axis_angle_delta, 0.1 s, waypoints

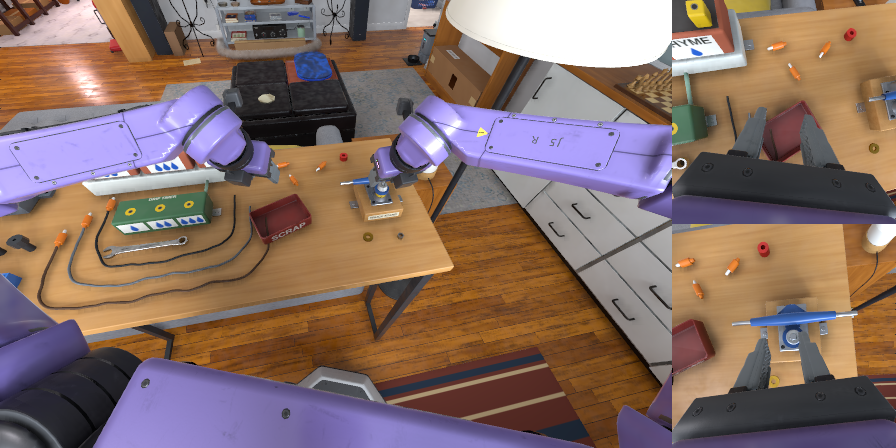R 558 0 123, 44 21 -88, 43 -90 0, 38. L 499 253 143, 50 0 -86, 0 -100 0, 45. Base. Head 10 54. Camera 142 43 515, 57 8 -82, 17 -99 2

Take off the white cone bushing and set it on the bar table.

right position: 2.1 -0.4 -1.0; rotation: -0.10 -0.94 -0.34 0.3
left position: 0.0 0.0 0.0; rotation: -0.44 -0.81 -0.39 0.3
base: 0.0 0.0 0.0
